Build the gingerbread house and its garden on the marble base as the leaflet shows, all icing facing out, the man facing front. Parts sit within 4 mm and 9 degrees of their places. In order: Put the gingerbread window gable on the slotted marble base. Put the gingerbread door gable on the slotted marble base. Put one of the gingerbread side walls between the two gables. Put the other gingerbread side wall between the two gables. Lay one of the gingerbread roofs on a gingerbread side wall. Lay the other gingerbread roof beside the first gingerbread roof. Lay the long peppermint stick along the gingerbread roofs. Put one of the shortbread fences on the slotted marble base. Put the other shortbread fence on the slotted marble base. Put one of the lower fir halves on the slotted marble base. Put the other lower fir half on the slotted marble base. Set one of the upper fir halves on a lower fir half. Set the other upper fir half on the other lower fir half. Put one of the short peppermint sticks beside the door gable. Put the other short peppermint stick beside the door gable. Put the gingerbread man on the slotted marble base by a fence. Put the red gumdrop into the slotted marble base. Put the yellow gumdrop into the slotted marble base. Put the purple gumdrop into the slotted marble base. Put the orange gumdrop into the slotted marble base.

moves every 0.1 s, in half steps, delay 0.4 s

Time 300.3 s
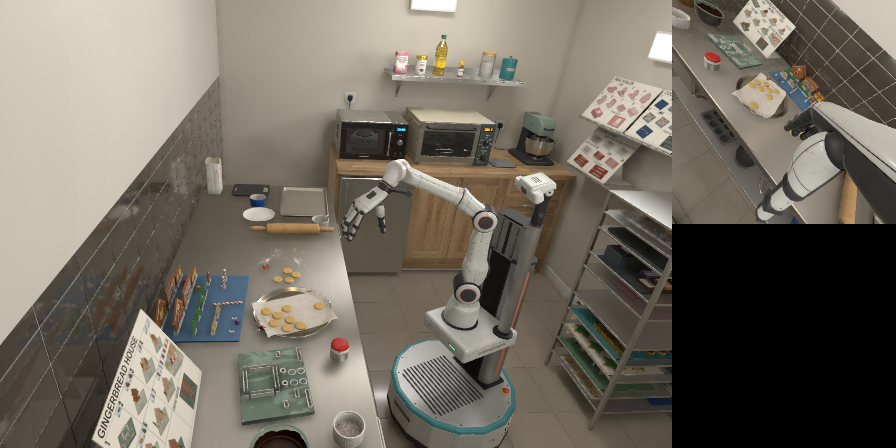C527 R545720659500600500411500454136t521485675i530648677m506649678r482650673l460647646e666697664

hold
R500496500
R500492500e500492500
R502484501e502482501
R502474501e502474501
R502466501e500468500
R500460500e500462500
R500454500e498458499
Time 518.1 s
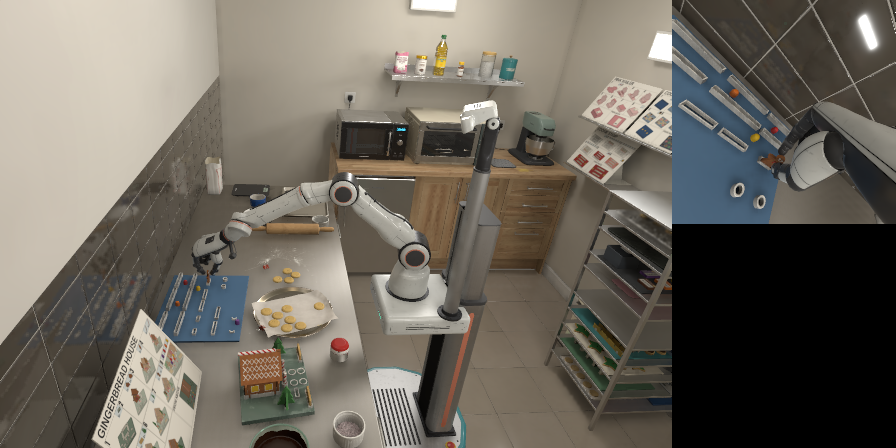C527 R385758626492596526400493494004t522548676i522584678m508562605r486557594l470556584e517653611

Rt501501500i501497499
Rt501505498i501494498m501500498r500500498l500500499
R502498501t501509497i501491497m501500495r500500496l501500496
Rt501510497i501490497r500500496
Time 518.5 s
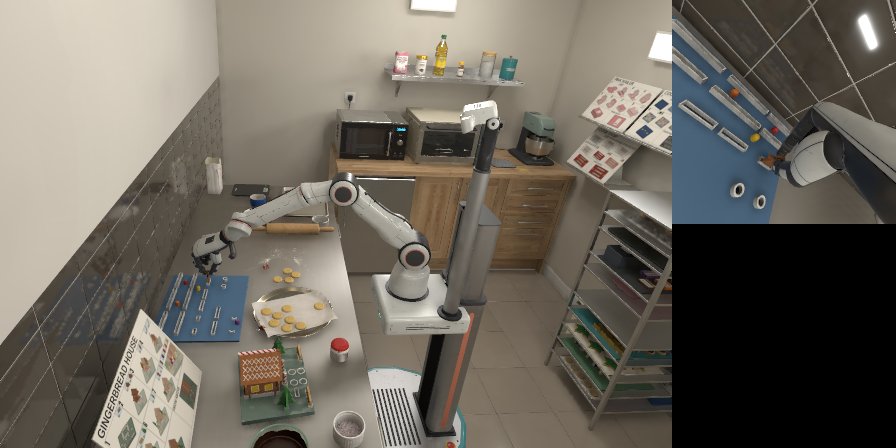C527 R385758626492596526400493494000t521552677i523578679m508562605r486557594l470556584e517653611

R502486501m500500495r500500496l501501496
R503466499500498500500m500500496r500500496l501501496
R514448493i502490496m500500496r500501496
R530442480500498500500m500500496r500501496l500501497
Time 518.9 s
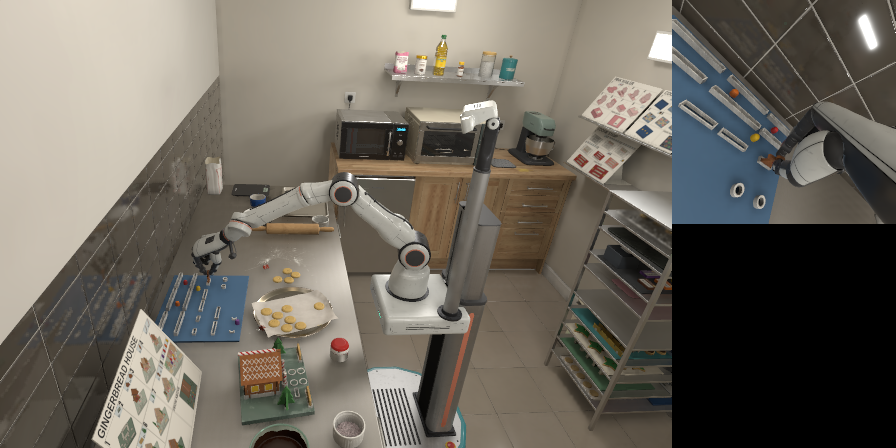C527 R385758626492596526400493494000t522553676i523576678m509562603r486557592l470556583e517653611

R550452462500496500500t501510497m500500496r500501496l500501497
R569470446500494500500m500500496r500501496l500501497
R580484435500494500500m500500496r500501496l500501497
R584488426499496497500
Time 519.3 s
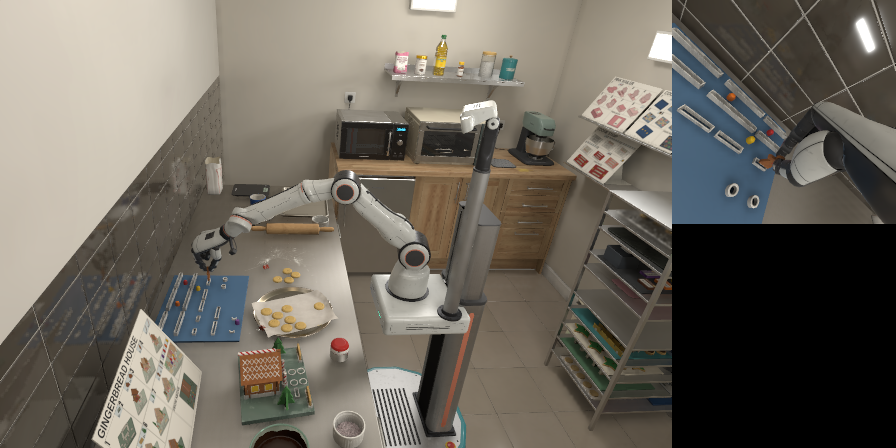C527 R386752625491596526400493493000t521553676i523575678m509562597r486557587l470557578e519650611

R580490424499496497500m500501497r499502498l500501498
R579492422
R579490420499498497500
R579490420500498496500i501491497m500501499r500502499
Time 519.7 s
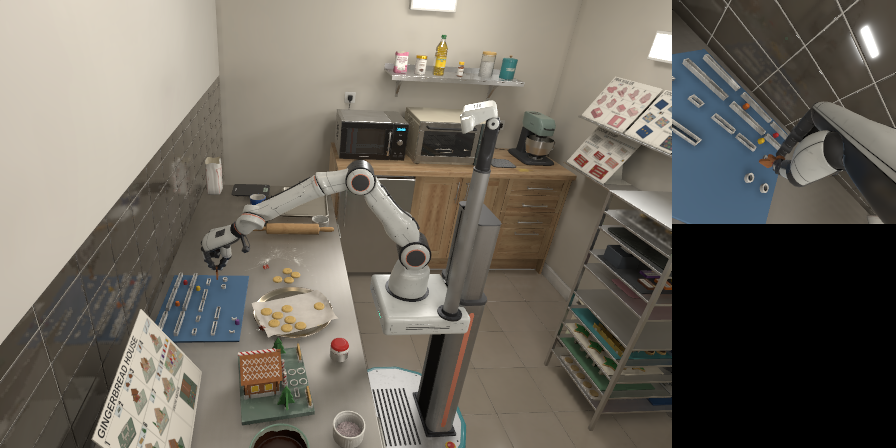C527 R399744614489596525401491489000t521553676i524575678m509562592r486558582l470558574e532638607

R577490421500496496500
R578490419
R578490419499498497500
R578490419
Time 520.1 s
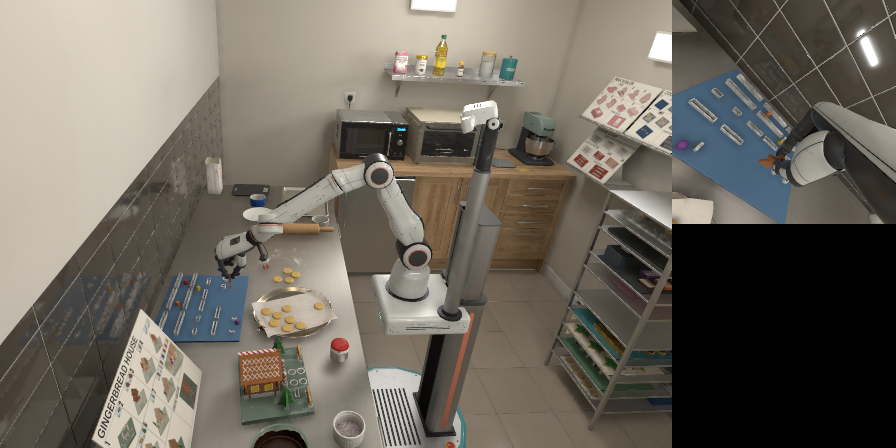C527 R416742597488596525401491487000t521553676i524575678m509563590r486560580l469559572e545630603

R578488419499498497500
R578488419
R577490421499498497500
R576492418
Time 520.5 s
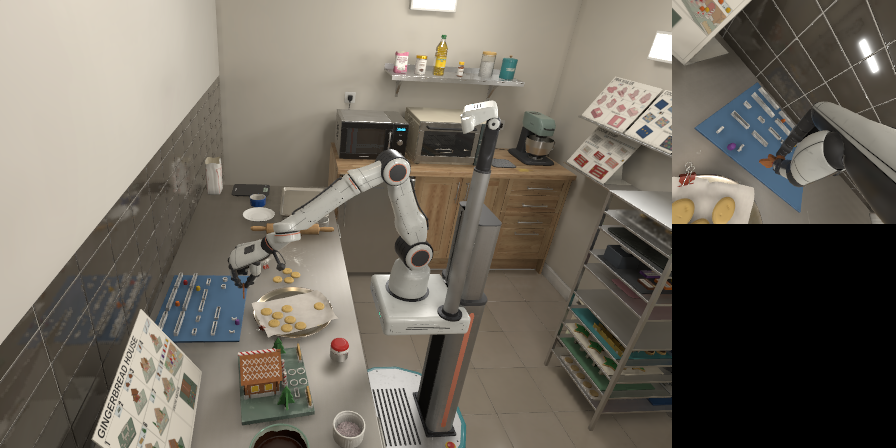C527 R434739577488596524402491485000t521554676i523576678m509564589r486561579l469559572e559624599

R575492416501498496500
R573494415501498496500
R572496412499498497500
R570498412499498497500
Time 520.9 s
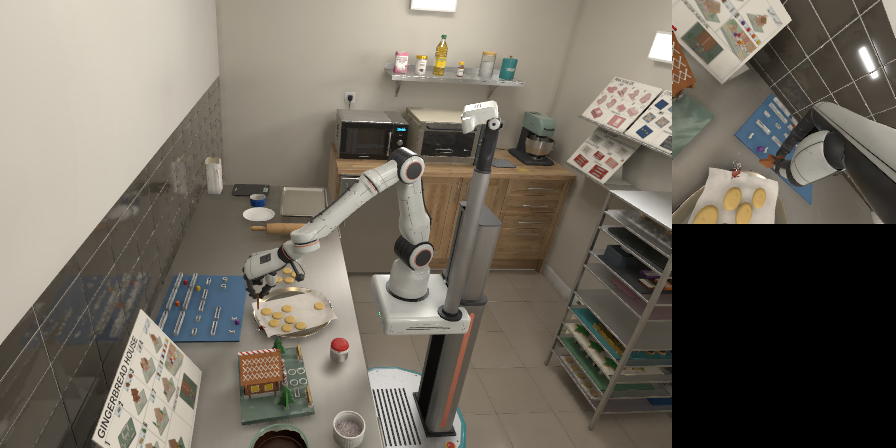C527 R449737562487596524402491484000t521554676i523576678m509564589r486561579l469559572e566622598

R567502413
R565508408499498497500
R558512409499498497500
R552516407
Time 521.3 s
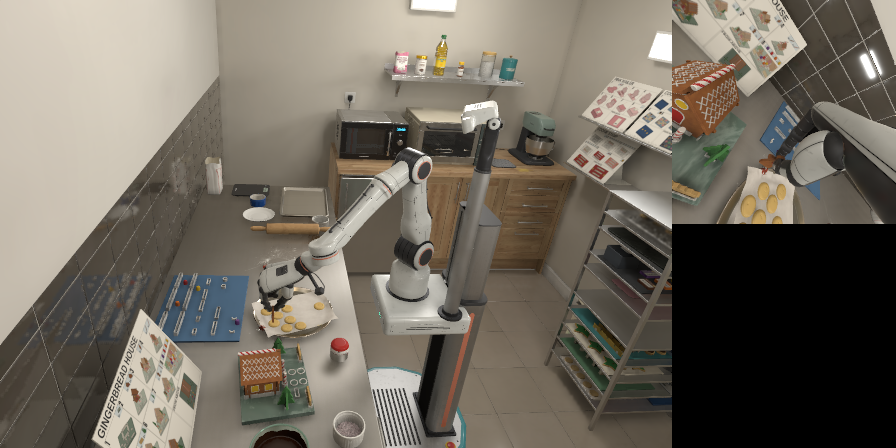C527 R464735543487596525402491482000t521554676i523576678m509564589r486561579l469559572e572621596

R547522405499498497500
R543528403
R534536404499498497500
R525542405
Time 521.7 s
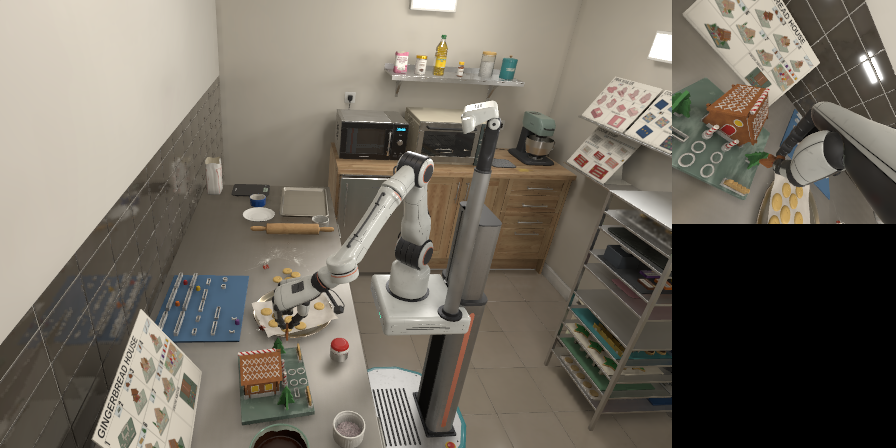C527 R478737524487596525402491481000t521554676i523576678m509564589r486561579l469559572e572623589

R516544416
R506538436
R500526461
hold
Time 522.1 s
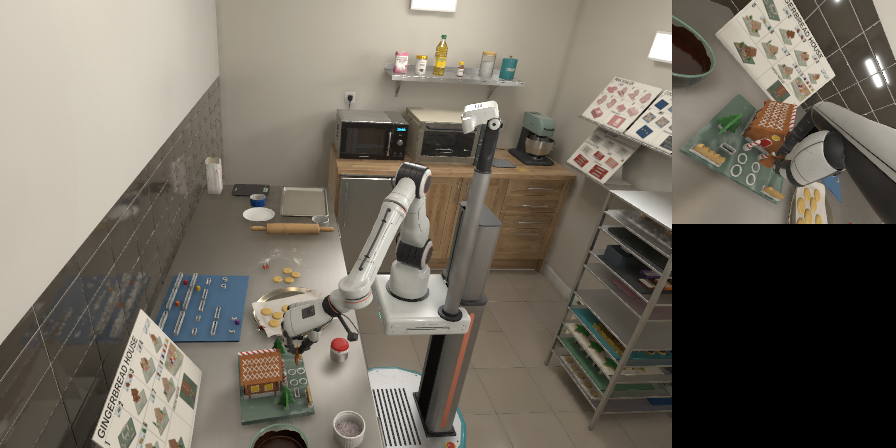C527 R487743502487596525402492481000t521554676i523576678m509564589r486561579l469559572e568628575

hold
R500496504497498501500
hold
hold
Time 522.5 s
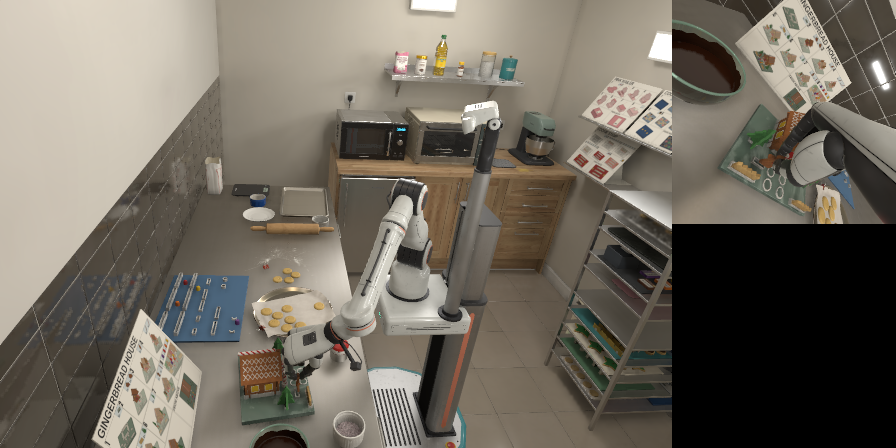C527 R489751487488596525402493480000t521554676i523576678m509564589r486561579l469559572e565635562

R500504500497502501500
R500508500499502504500
R501512503499502504500
R501512503
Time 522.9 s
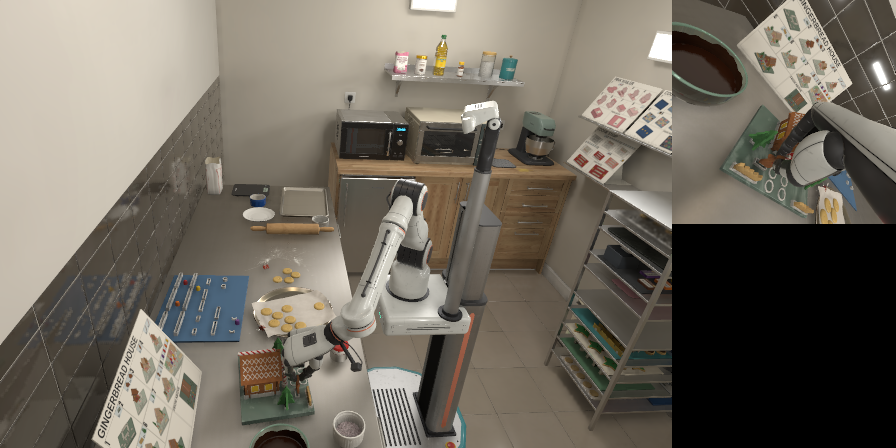C527 R489751487487596524402492480000t521554676i523576678m509564589r486561579l469559572e565635562

R501512503
R501512503
R501508503
hold
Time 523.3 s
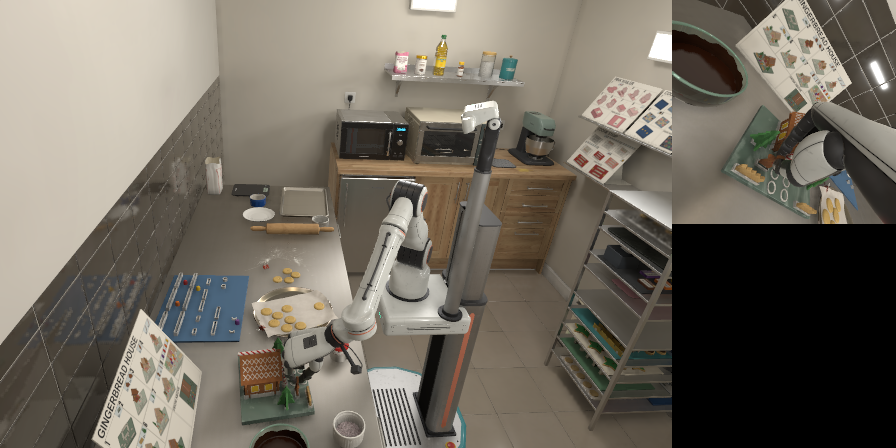C527 R488753487486596523402490481000t521554676i523576678m509564589r486561579l469559572e565636561

hold
Rt502507498i501493498
Rt500502499i500498499
Rt500499500i500501500
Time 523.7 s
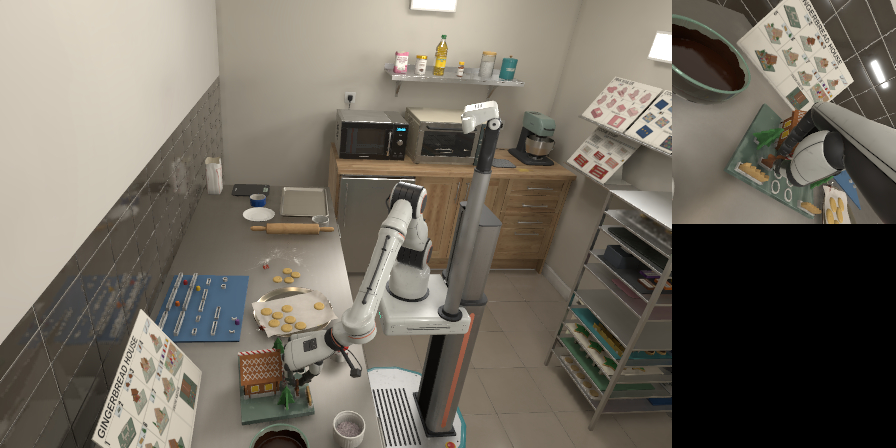C527 R488756487486596523402490481000t521554676i523576678m509564589r486561579l469559572e564637560

Rt500499500i500501500
Rt500498500i500502500
Rt500497500i500502500
Rt500496500i499504500
Ri499505500m500499502r500499502l500499502
Rt501500500m500501505r500500505
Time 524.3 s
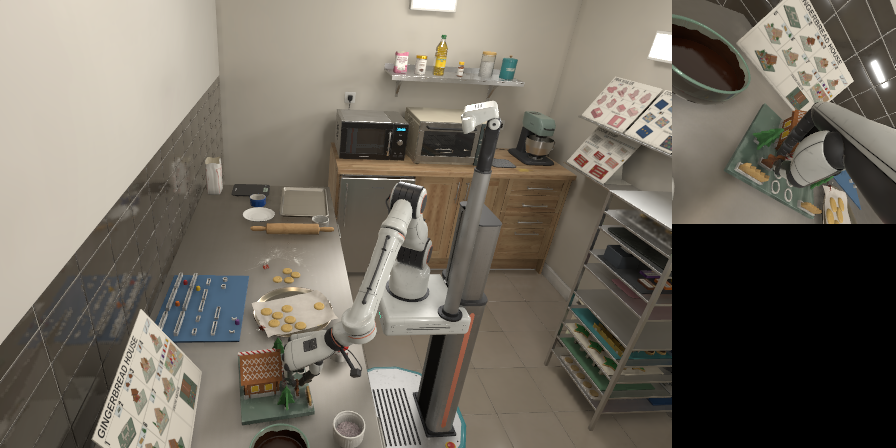C527 R488756487486596523402490481000t521552676i523578678m509564589r486561579l469559572e564637560

Rm500500507r500498505l501497507
Rm500496508r500497509l501498505
R503498503m499498509l501497505
R503496503m499501505r499501505l501498504
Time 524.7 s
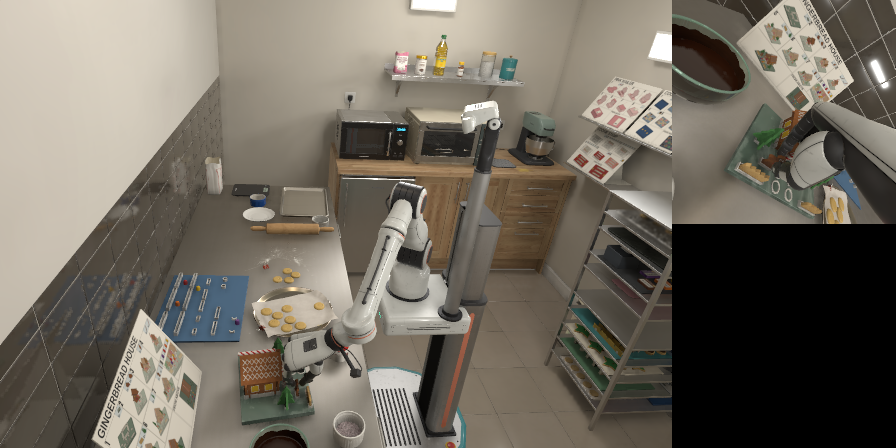C527 R488756487486596523402490481003t521548676i523581678m509564590r486561581l469558573e564637560

R504478501m499502505r500500503l501499504
R501456503m500500503r500500503
R498436510500502500500m500500502l500501502
R493424519498506499500m500499502r500499502l500501502
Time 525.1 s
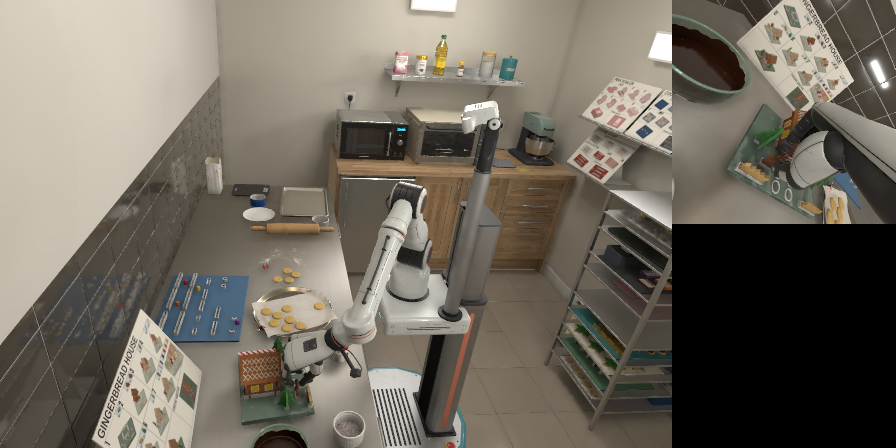C527 R489756487486596523402490481001t522550676i522583678m509561599r486558589l469556579e564636560

R488422530494510498500
R480420539493514497500
R464438557490522498500
R445460573488528497500
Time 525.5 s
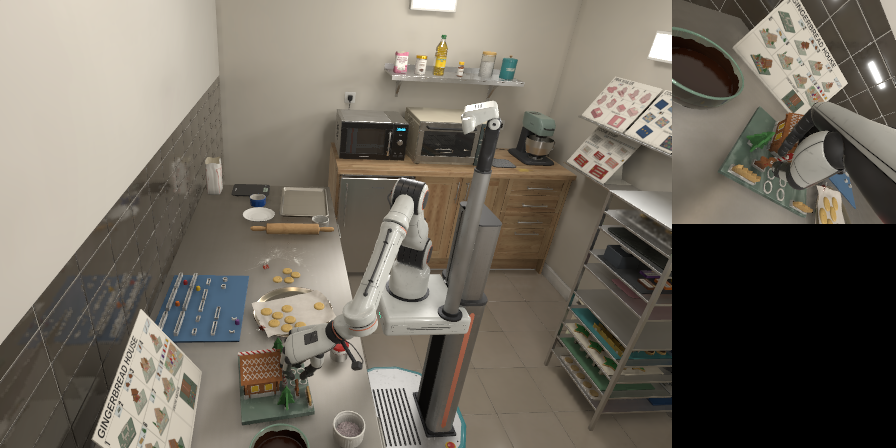C527 R489748488486596523402490482002t522550676i522583678m509562604r486558593l470555583e566634564

R432480583486530497500
R424490588485532500500
R426498587484532502500
R427504585486532503500
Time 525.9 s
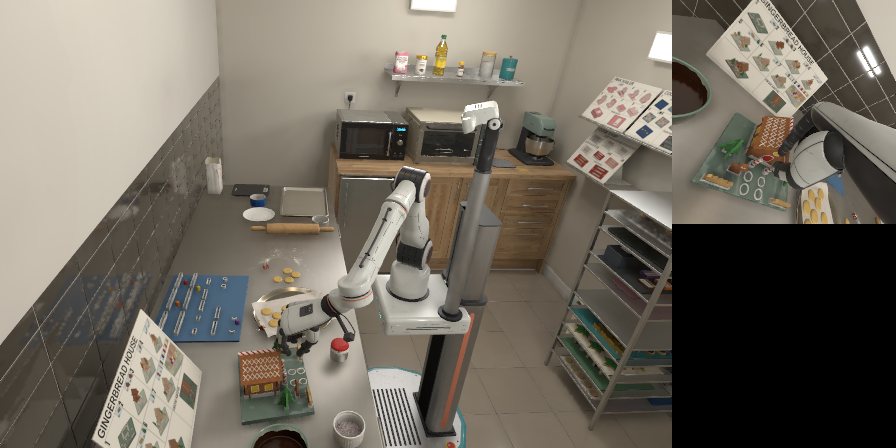C527 R482731498490598517401491496001t522550676i522583678m509562605r486557594l470555584e567627576

R427508585486532503500
R425510586485532505500
R426510587487532506500
R428510583486532507500
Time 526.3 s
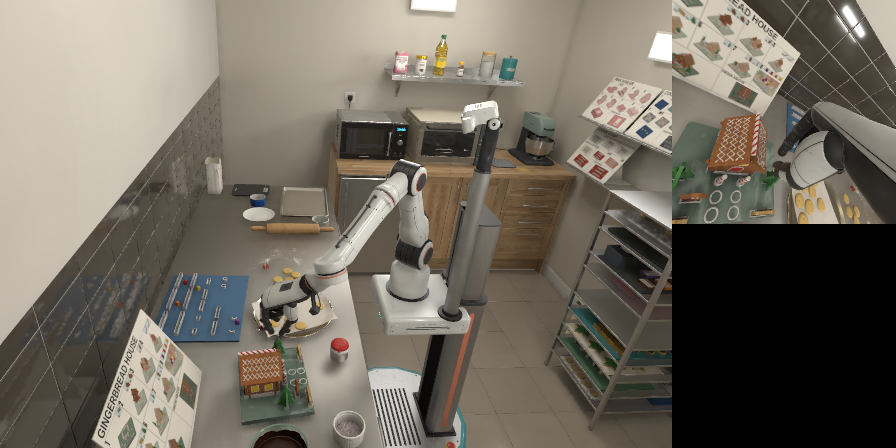C527 R466730516494600507402493521001t522550676i522583678m509562605r486557594l470555584e564626582

R428514583486532509500
R428516583488532508500
R427516585487532510500
R428516583488532513500
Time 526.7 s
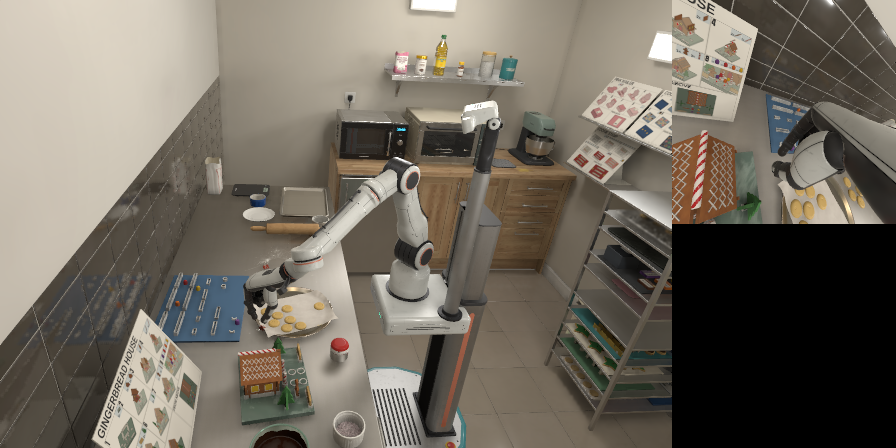C527 R452732531493600498409495541001t522550676i522583678m509562605r486557594l470555584e560627585

R428516583488532513500
R431518580489532511500
R428518583490532513500
R431518582492530514500
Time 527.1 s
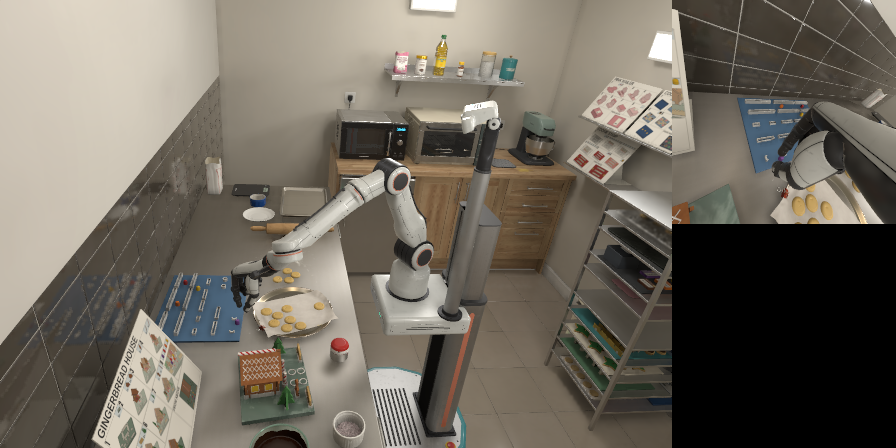C527 R435736549487599489422496562001t522550676i522583678m509562605r486557594l470555584e552629587

R431520582492530514500
R431520580492530514500
R431520580494530515500
R432520578495528513500
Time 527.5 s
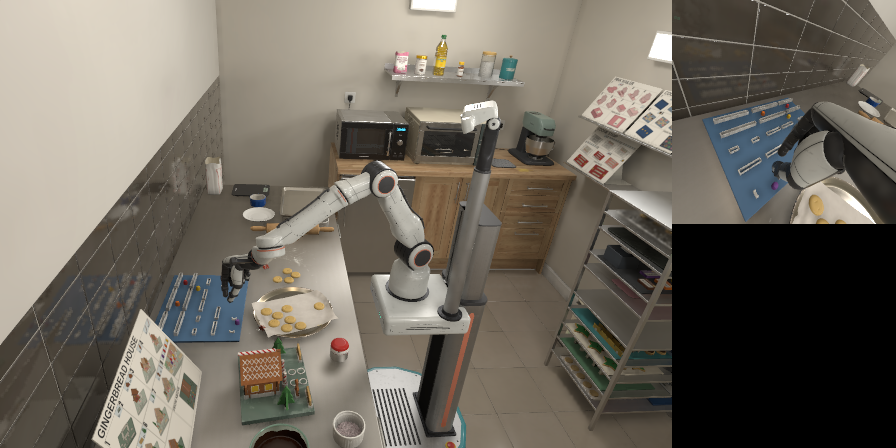C527 R419739566476596485439498579001t522550676i522583678m509562605r486557594l470555584e543633589

R431522580497526514500
R434522579497526514500
R436522580497524514500
R436522580499522514500
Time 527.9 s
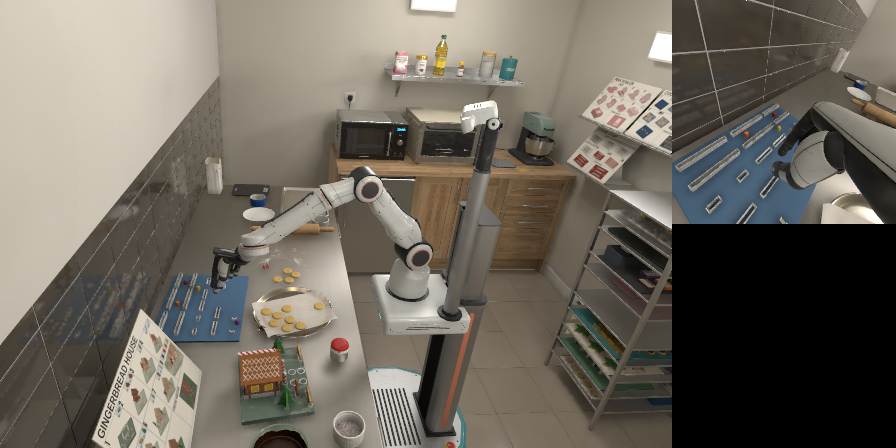C527 R403744584465592485458499591001t522550676i522583678m509562605r486557594l470555584e532640592

R436526580499520513500
R438528581498518510500t500497501i500503500
R451524569499512508500i500504500
R467516551500506506500t500497500
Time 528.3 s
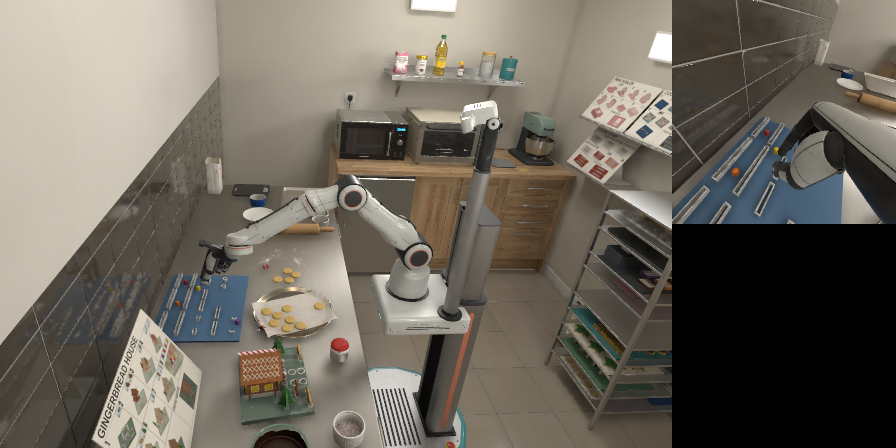C527 R387749602455589489476500597001t522550676i522583678m509562605r486557594l470555584e520650595

R483508526
hold
hold
hold
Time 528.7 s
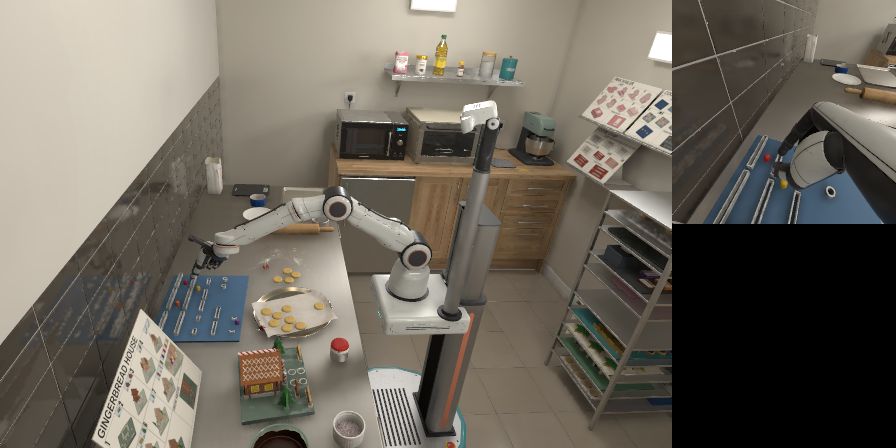C527 R373755620448585494489500599005t521547677i523586678m509562606r486557594l470555584e509664601

R503498499
hold
R503498499
hold
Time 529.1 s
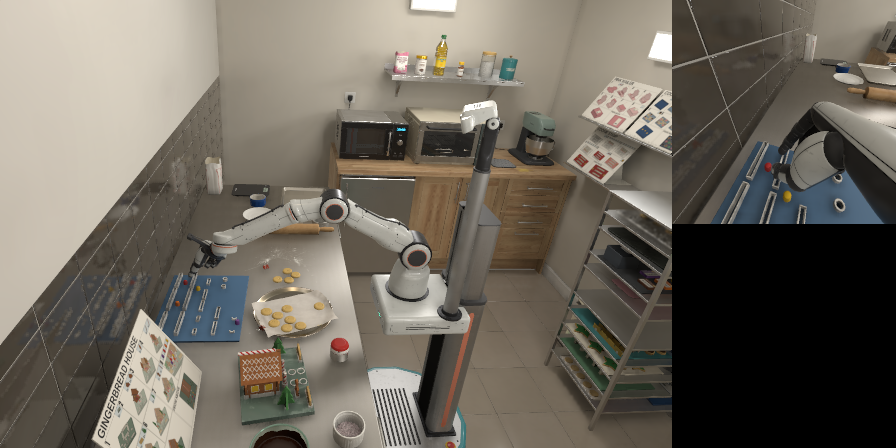C527 R371755623447585494490500599006t521546676i523586678m509562606r486557594l470555584e509665601

R503498499
hold
hold
hold
R494510500
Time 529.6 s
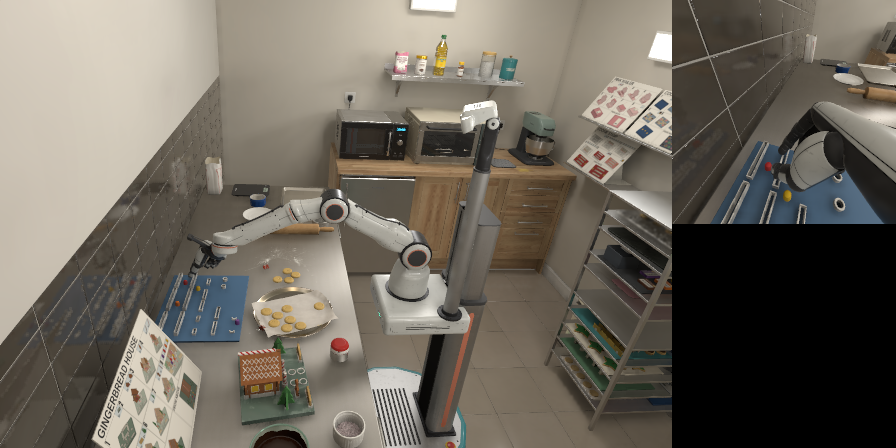C527 R371756622447585495490500599007t521546676i523586678m509562606r486557594l470555584e509665601

R485526500502502501500
R477542499
R473544498
R477536497
R486526499
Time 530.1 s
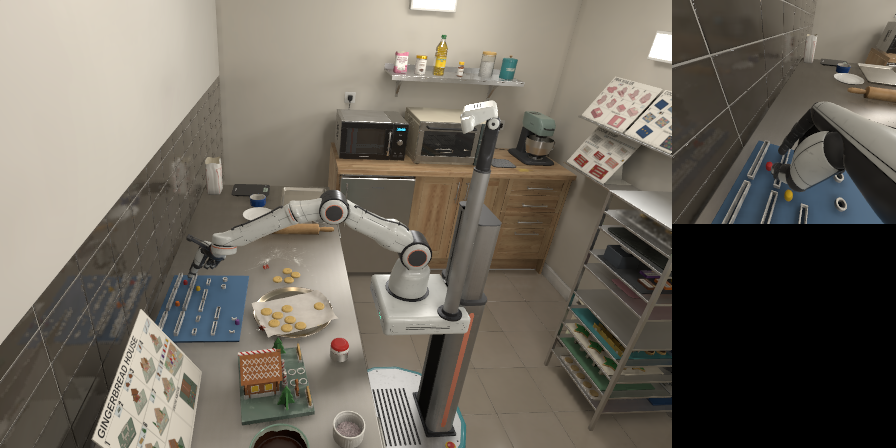C527 R370757622447585495490500599007t521546676i523586678m509562606r486557594l470555584e508666601

R494510500
hold
hold
Rt500502500i500497500
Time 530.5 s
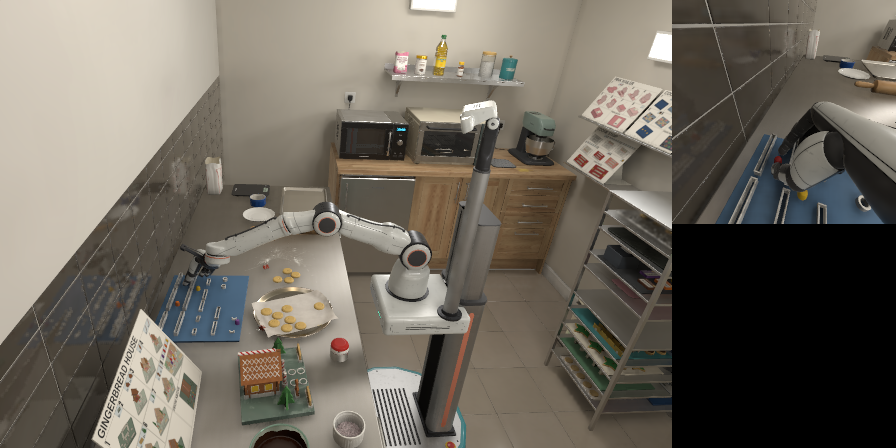C527 R365766622447585496490499600007t521546676i523586678m509562606r486557594l470555584e503677600

Rt500504500i500495500
Ri500495500
R501500503500500500500t499505500i500494500
Rt500501499i500498499
Rt500505498i501495498m500500498r500500498l501500499
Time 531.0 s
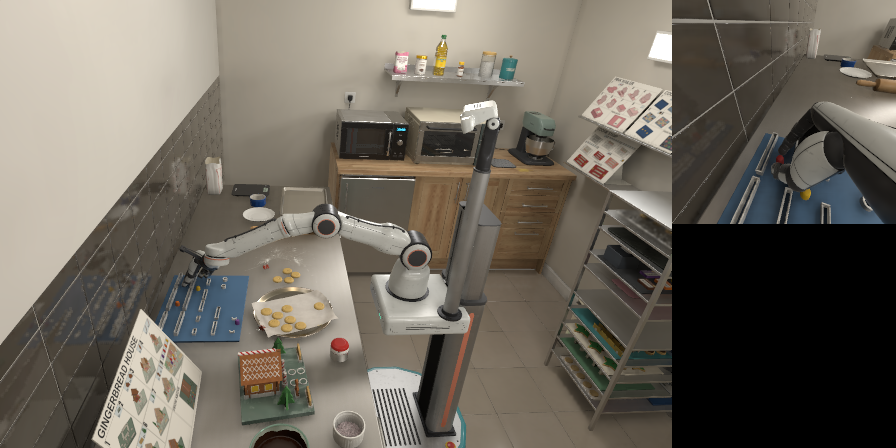C527 R364767621447585496490499600006t522547676i523586678m509562606r486557594l470555584e502679600

R504498501t500508497i501493497m500499495r500500496l501501496
R505478498t500509498i501494498r500500496
R510458491500498500500t500507499i500496499m500500495r500500496l501501496
R531450471500496500500t501505499m500500495r500500496l501501497
